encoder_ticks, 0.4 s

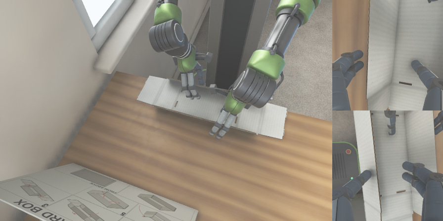R joints -16 -2 79 24 -98 6, 400 -40 61, 24 37 -90, 97 -2 25, 58, tips 0 -40 146, 12 36 146, -12 35 147. L joints -13 15 55 18 -94 2, 485 61 33, 21 -28 -93, -97 2 -23, 92, tips 0 55 146, 12 -54 147, -12 -54 147. Torso joints 826. Base. Camera 871 96 704, -47 -27 -84, -36 93 -10
1863,2024,2949,2323,932,2116,58,0,-40,146,12,36,146,-12,35,147,1902,2213,2669,2249,979,2066,92,0,55,146,12,-54,147,-12,-54,147,826,0,0,2048

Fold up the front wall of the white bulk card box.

1865,2040,2927,2322,929,2114,41,0,-31,145,12,36,147,-12,36,147,1898,2201,2669,2244,1011,2062,98,0,61,145,12,-53,147,-12,-53,147,825,0,0,2048
